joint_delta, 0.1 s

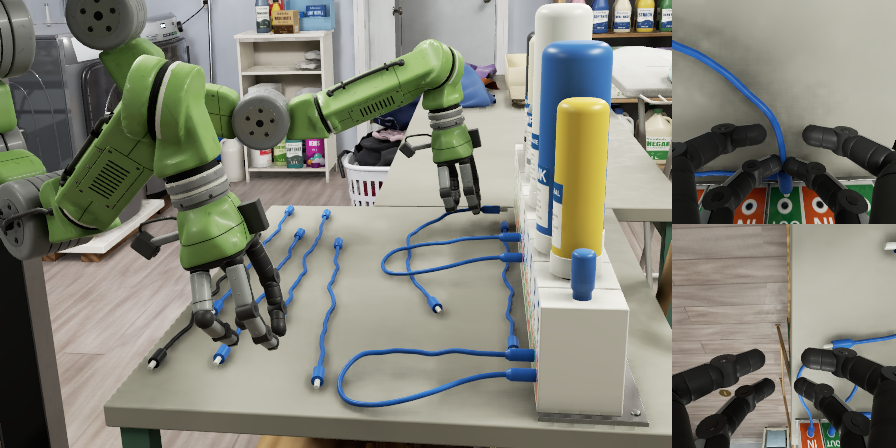R joints 33 -16 78 66 130 148 2, 478 -405 98, 30 0 -95, 0 100 0, 26, tips 18 -21 130, 18 21 130, -18 16 147, -18 -16 147. L joints 9 28 38 46 46 -124 -59, 671 279 35, 20 -1 -98, 7 100 0, 26, tips 18 21 131, 18 -21 130, -18 -9 145, -18 7 142. Torso joints 603. Base. Camera 709 -1188 463, -17 94 -29, 98 17 -4

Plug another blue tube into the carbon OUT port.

R500500500500500500500499t500501500i500500501m500500500r500500500 L498526486483496507492499t500500500i500500500m500524486r500478487 B500500500
